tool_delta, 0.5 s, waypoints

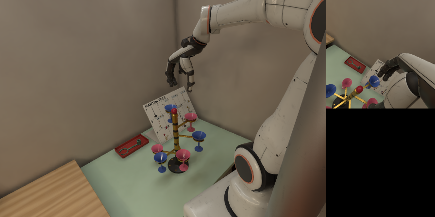R 54 287 735, 0 100 1, -64 -1 77, 80, tips 21 16 177, 33 117 178, 9 117 178, -14 57 94, -31 56 85. Base. Camera 790, -4 48 88, 100 9 0

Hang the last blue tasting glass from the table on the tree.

R503490490502501500499t500500500m500500500r500500500l500500500 B500500500
